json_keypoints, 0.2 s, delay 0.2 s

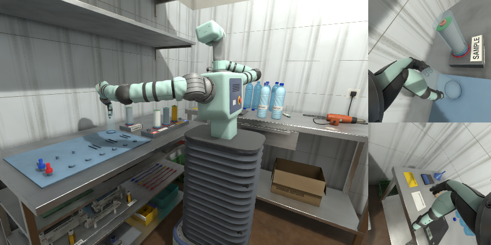R 270 -506 313, 0 0 -100, 50 -87 1, 81, tips 13 -10 103, 18 89 104, 3 90 105. L 676 211 123, 0 0 -100, -76 65 0, 52, tips 13 -5 105, 20 -70 106, 5 -70 106. Base. Camera -303 924 393, 49 -83 -26, -86 -52 3
{"right": {"points": [269.0, -505.1, 433.5, 244.4, -462.0, 313.2, 294.7, -549.2, 313.8], "thumb": [12.6, -10.4, 103.3], "index": [17.8, 89.0, 104.3], "middle": [3.4, 89.6, 105.3]}, "left": {"points": [676.2, 211.2, 243.0, 648.2, 234.8, 123.1, 703.3, 187.7, 122.9], "thumb": [12.9, -5.3, 104.8], "index": [19.9, -70.3, 105.6], "middle": [4.9, -70.4, 105.7]}, "base": [0.0, 0.0, 0.000]}

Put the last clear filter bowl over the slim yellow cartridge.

{"right": {"points": [269.1, -505.1, 433.5, 244.5, -462.0, 313.2, 294.8, -549.2, 313.7]}, "left": {"points": [676.2, 211.3, 243.1, 654.6, 229.4, 123.1, 696.8, 193.3, 123.0], "thumb": [14.9, -38.6, 97.8], "index": [18.8, -54.3, 103.6], "middle": [4.9, -53.8, 101.3]}, "base": [-0.1, 0.1, 0.000]}
